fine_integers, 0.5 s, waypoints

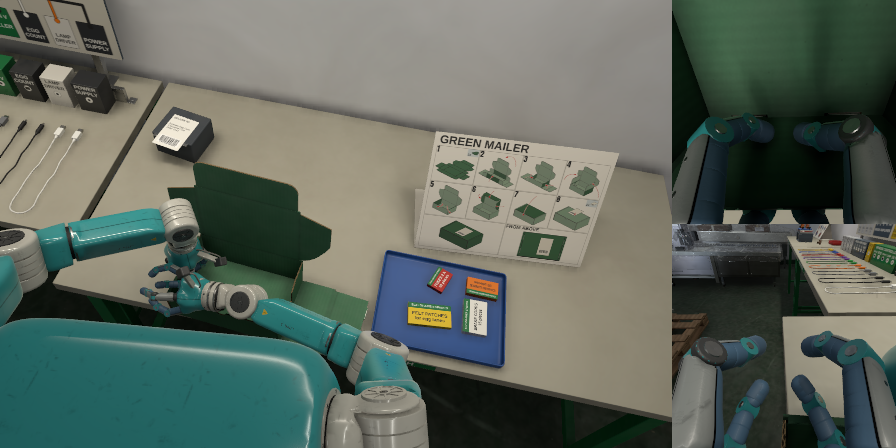R 373 166 962, 16 96 -22, 68 -27 -68, 33, tips 0 -28 123, 27 0 123, 0 18 121, -27 0 123. L 462 129 887, 3 9 -100, -86 -51 -7, 10, tips 0 19 118, 20 0 119, 0 -4 127, -4 0 127. Base. Camera -133 -191 1983, 57 -1 -82, 7 -100 6
37326,16619,96221,-17581,-5768,-6879,3275,0,-2817,12316,2746,0,12297,0,1798,12054,-2740,0,12268,46213,12920,88663,-26487,15085,220,1012,0,1930,11806,1964,0,11879,0,-422,12712,-441,0,12715,0,0,0

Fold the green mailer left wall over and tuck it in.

36869,16634,95185,-17646,-5608,-6547,5430,0,-2881,12308,2806,0,12296,0,4046,12438,-2792,0,12268,46259,12903,88787,-26895,15313,87,1562,0,2240,11826,2219,0,11889,0,-849,12540,-1084,0,12652,-42,-3,8
